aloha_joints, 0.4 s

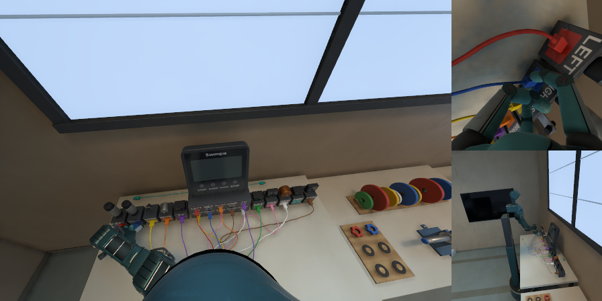R joints -57 31 54 1 -83 58, 422 401 33, 65 3 -76, 76 -4 65, 25, tips 0 30 106, 13 8 149, -15 8 149. Torso joints 831. Base. Head -8 45. Camera 107 -11 849, 70 -10 -71, -14 -99 0
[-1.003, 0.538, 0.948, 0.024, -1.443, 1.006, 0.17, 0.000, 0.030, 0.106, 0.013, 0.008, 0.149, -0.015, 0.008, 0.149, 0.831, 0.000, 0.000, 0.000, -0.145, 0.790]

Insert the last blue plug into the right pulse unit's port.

[-0.999, 0.654, 0.729, -0.023, -1.403, 1.007, 0.07, 0.000, 0.029, 0.106, -0.006, -0.004, 0.137, 0.005, -0.003, 0.136, 0.831, 0.000, 0.000, 0.000, -0.145, 0.790]
